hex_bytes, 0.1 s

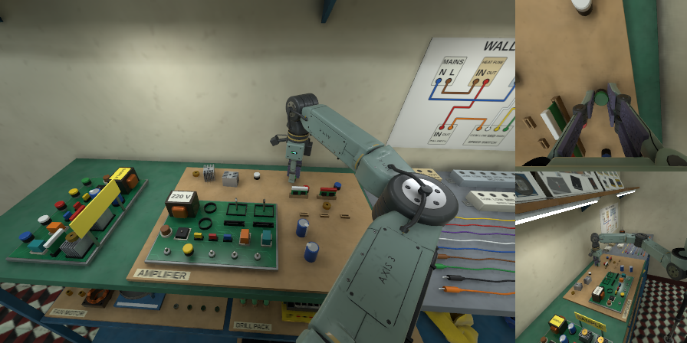R 123 465 573, 0 100 0, 32 0 95, 21. Base. Head 4 38. Camera 504, 0 62 79, 100 0 0

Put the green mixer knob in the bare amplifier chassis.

82F7A17187FF8037E5EA7800800800800800
